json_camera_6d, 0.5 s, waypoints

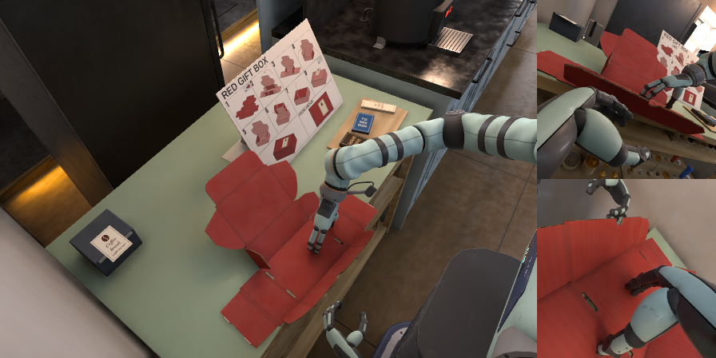R 141 144 948, 6 63 77, -57 66 -49, 75, tips 12 -2 104, 18 86 105, 4 86 106. L 179 288 814, 46 -55 70, 89 31 -34, 40, tips 13 -13 105, 18 -66 105, 3 -66 105. Base. Camera 853, -7 -62 -78
{"right": {"position": [0.141, 0.144, 0.948], "rotation": [0.822, 0.409, -0.396, -0.566, 0.660, -0.493], "gripper": 0.075, "thumb": [0.012, -0.002, 0.104], "index": [0.018, 0.086, 0.105], "middle": [0.004, 0.086, 0.106]}, "left": {"position": [0.179, 0.288, 0.814], "rotation": [0.034, -0.778, -0.627, 0.888, 0.311, -0.339], "gripper": 0.040, "thumb": [0.013, -0.013, 0.105], "index": [0.018, -0.066, 0.105], "middle": [0.003, -0.066, 0.105]}, "base": [0.000, 0.000, 0.000]}

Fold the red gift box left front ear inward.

{"right": {"position": [0.147, 0.147, 0.952], "rotation": [0.840, 0.384, -0.384, -0.538, 0.683, -0.493], "gripper": 0.071, "thumb": [0.014, -0.002, 0.104], "index": [0.017, 0.086, 0.105], "middle": [0.006, 0.078, 0.106]}, "left": {"position": [0.179, 0.288, 0.814], "rotation": [0.034, -0.779, -0.626, 0.888, 0.311, -0.339], "gripper": 0.040, "thumb": [0.013, -0.013, 0.105], "index": [0.018, -0.065, 0.105], "middle": [0.003, -0.065, 0.105]}, "base": [0.000, -0.001, 0.000]}
